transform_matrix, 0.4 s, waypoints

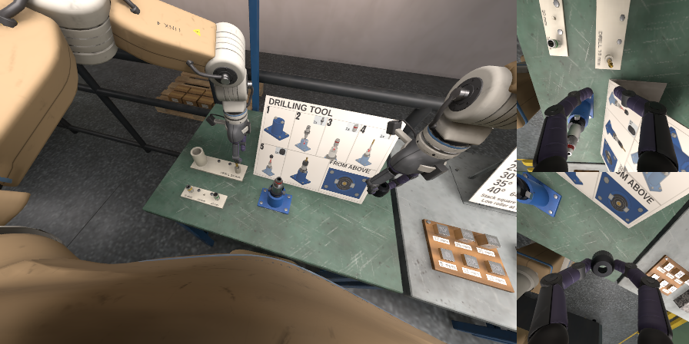R 332 -235 1085, 0 0 -100, 42 -91 0, 28, tips 0 -23 145, 0 22 146. L 430 142 1004, -1 0 -100, 100 1 -1, 31, tips 0 25 145, 0 -23 146. Base. Head 11 57. Camera 86 13 1451, 53 11 -84, 20 -98 0
right matrix: 0.905 0.424 -0.003 0.332 0.424 -0.905 0.001 -0.235 -0.002 -0.002 -1.000 1.085; gripper: 0.028; thumb: 0.000 -0.023 0.145; index: 0.000 0.022 0.146
left matrix: -0.006 1.000 -0.005 0.430 1.000 0.006 -0.001 0.142 -0.001 -0.005 -1.000 1.004; gripper: 0.031; thumb: 0.000 0.025 0.145; index: 0.000 -0.023 0.146
base: 0.000 0.000 0.000
head: 0.201 0.993

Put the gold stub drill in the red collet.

right matrix: 0.905 0.424 -0.003 0.332 0.424 -0.905 0.000 -0.235 -0.003 -0.001 -1.000 1.086; gripper: 0.013; thumb: 0.000 0.007 0.132; index: 0.000 -0.024 0.117
left matrix: -0.006 1.000 0.001 0.446 1.000 0.006 0.001 0.169 0.001 0.001 -1.000 0.958; gripper: 0.030; thumb: 0.000 0.024 0.145; index: 0.000 -0.022 0.147
head: 0.199 0.993
